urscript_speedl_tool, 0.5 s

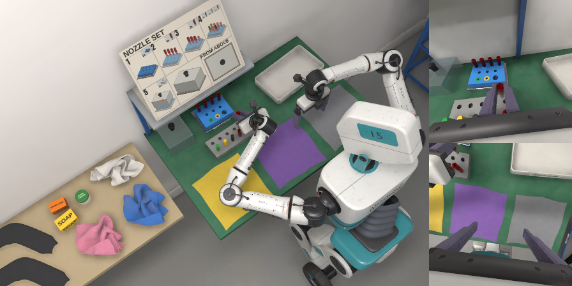R 244 1589 935, 0 100 0, 81 0 58, 128. L -51 1663 1008, -45 65 62, 81 0 59, 18. Base. Camera 1763, -8 88 46, 100 9 0

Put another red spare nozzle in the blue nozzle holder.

speedl(in_tool([0.000, 0.000, 0.000, 0.00, 0.00, 0.00]), a=5) # right
rq_move(0) # right
speedl(in_tool([0.091, -0.096, 0.095, 0.00, 0.00, 0.00]), a=5) # left
rq_move(233) # left
set_base([0.000, 0.000, 0.000])
